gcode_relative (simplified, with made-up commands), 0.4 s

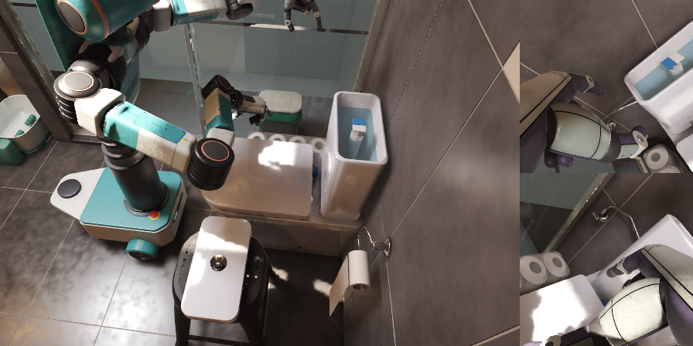R 478 100 652, 14 4 -99, 87 47 14, 70, tips 59 -21 110, 21 102 120, 5 27 91, -8 24 93, -20 38 98. L 590 211 962, 0 0 -100, -100 0 0, 24, tips 46 -30 120, 29 -110 115, 5 -29 74, -8 -26 70, -19 -29 66. Camera 594 -781 1508, -7 60 -79, 99 12 1

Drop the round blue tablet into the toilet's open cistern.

T1 G91 G1 X0.0 Y0.0 Z0.0 A0.0 B0.0 C0.0 S71.3
T1 M100 (thumb) 2.5 0.3 -1.0
T1 M100 (index) -0.1 -1.0 0.1
T1 M100 (middle) 0.0 -0.1 -2.8
T1 M100 (ring) 0.0 -0.1 -2.6
T1 M100 (little) 1.0 -2.0 -2.0
T2 G91 G1 X0.0 Y0.0 Z0.0 A0.0 B0.0 C0.0 S74.7
T2 M100 (thumb) 2.4 29.6 -7.8
